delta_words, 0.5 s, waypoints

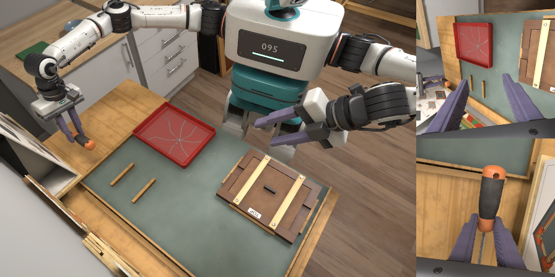R -458 697 530, -4 99 -14, -58 -13 -80, 26. L 135 525 400, -64 71 31, 64 71 -31, 58. Base. Camera 798, -2 81 59, 100 2 0

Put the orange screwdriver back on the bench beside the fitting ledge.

R left 44 down 46 near 5 tipaway 1 cw 1 tipleft 3 close 26 L right 0 B500500500
